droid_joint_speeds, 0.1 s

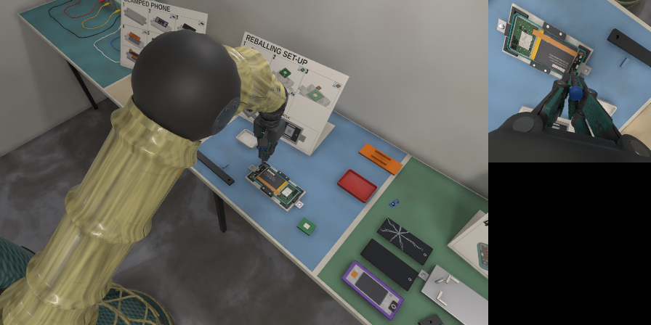R joints 140 18 3 96 -22 -45 14, 777 -352 97, -1 0 -100, 13 99 0, 8. Torso joints 546. Base. Camera 218 -550 856, 52 26 -81, 44 -90 -1

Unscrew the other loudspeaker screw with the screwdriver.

[0.00, 0.01, 0.02, 0.00, -0.03, -0.02, -0.07, 0.95, 0.000, 0.000, 0.000, 0.00]
